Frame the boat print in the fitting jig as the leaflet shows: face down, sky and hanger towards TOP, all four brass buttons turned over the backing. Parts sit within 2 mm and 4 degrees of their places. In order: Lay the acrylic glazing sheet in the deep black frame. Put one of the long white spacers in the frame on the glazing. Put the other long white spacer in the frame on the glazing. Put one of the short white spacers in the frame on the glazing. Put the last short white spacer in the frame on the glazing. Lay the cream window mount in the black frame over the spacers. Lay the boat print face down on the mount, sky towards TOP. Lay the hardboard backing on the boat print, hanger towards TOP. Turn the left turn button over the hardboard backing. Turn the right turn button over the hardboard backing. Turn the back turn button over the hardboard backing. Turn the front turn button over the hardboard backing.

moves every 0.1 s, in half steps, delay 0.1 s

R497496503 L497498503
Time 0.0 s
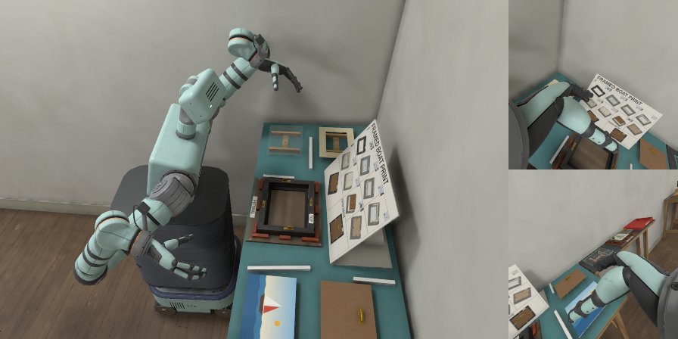C545 R454689365581545538539507408081t513490603i518589604m503590605e369730381 L516655490534547419423464447081t513510603i518411604m503411605e493666574

B498496499
B491487497
B483475494
B476464491
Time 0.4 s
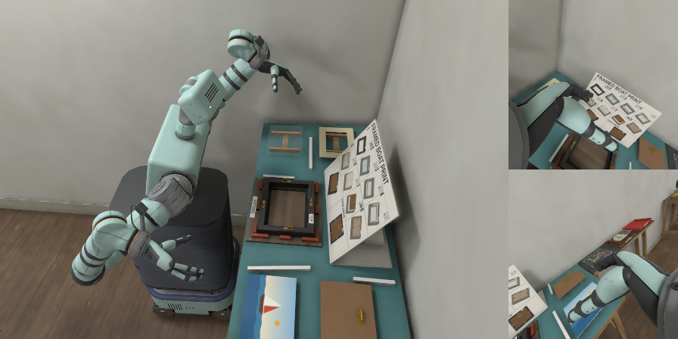C545 R452689363581545537539507408081t513490603i518589604m503590605e366730379 L515656488533547418423463448081t513510603i518411604m503411605e492666571

B472456490
R494502491 B470453489
B470454489
B473459490
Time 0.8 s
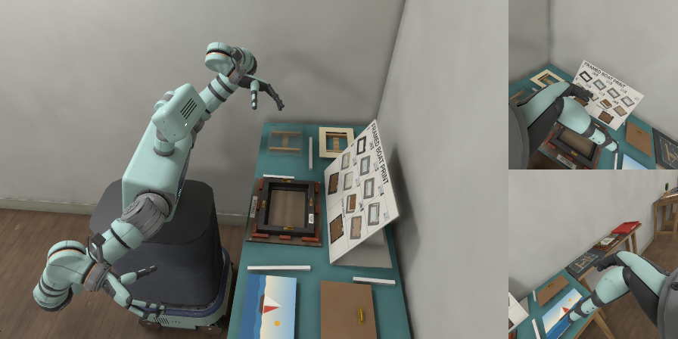C545 R432690341582544535536508407081t513490603i518589604m503590605e350730363 L499655463531547418421465450081t513510603i518411604m503411605e481666551

B479468492
B486480495
B494491498
hold
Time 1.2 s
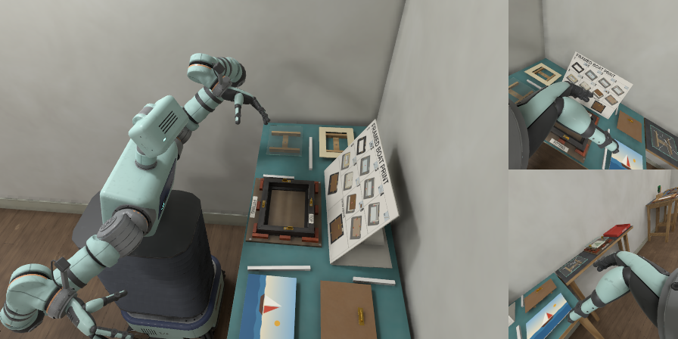C545 R420690329583544534534508406081t513490603i518589604m503590605e336730350 L489655450530547417420465451081t513510603i518411604m503411605e472667536

hold
hold
hold
hold
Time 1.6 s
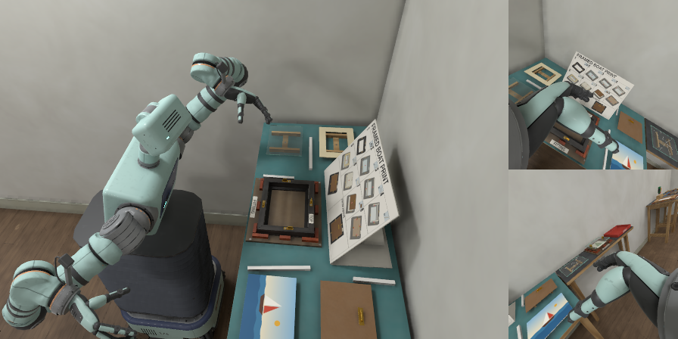C545 R421689330583545533534507406081t513490603i518589604m503590605e336730350 L491655451529547417420464452081t513510603i518411604m503411605e472667535

hold
hold
hold
hold
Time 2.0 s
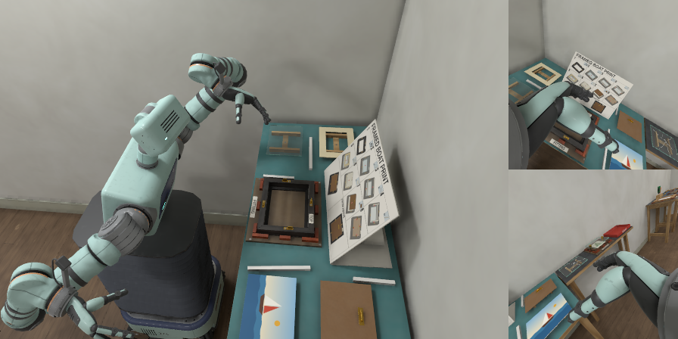C545 R421689330583545533534507406081t513490603i518589604m503590605e336730350 L490655451529547417420464452081t513510603i518411604m503411605e471666535

L496496501
R494488503e480478514 L493488501e491486506
R493476504e460448528 L491474503e477466514
R490464504499500499500e454430530 L490460507500500497500e471452517
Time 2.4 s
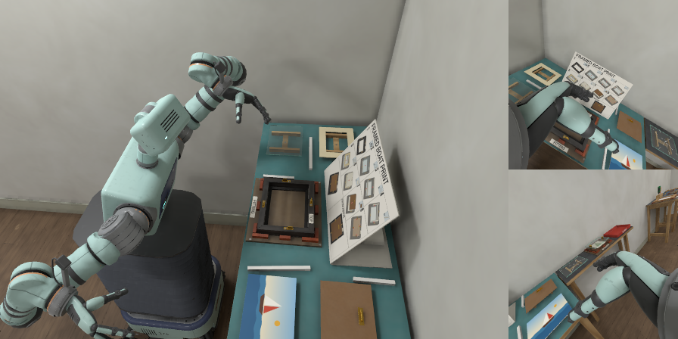C545 R421688329583545533534507406081t513490603i518589604m503590605e334728351 L490654450529547417420464452081t513510603i518411604m503411605e471665536

R491454503500500497500e457420525 L490452507e470446515
R496444501e463410519 L494446503e469442511
R499450501e472418514 L499450501e474448508
R501456501e477432508 L503456503e482454507
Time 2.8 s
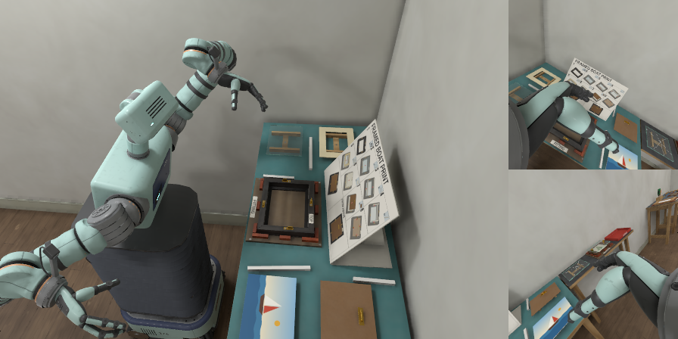C545 R419677330583544534534507406081t513490603i518589604m503590605e325710357 L488643451530547417420465452081t513510603i518411604m503411605e463653538

R500458503e479438504 L503460503e482456507
R497460503e482442504 L500462503e484458507
R497460503e483442503 L497462503e484458507
R500458503e484440501 L497458503e483456505
